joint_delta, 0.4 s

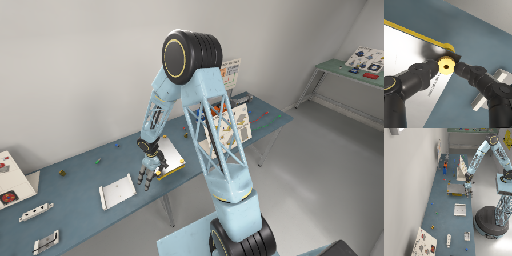R joints 1 34 22 126 -29 25 -75, 549 162 122, 0 1 -100, -49 87 1, 20, tips 0 -25 175, 30 108 169, 0 19 176, -30 108 170. Torso joints 630. Base. Camera 17 170 927, 67 -30 -68, -40 -92 0

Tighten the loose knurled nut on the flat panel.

R384483366501665477886485t500512496i500490506m500487496r500492505 B500500500
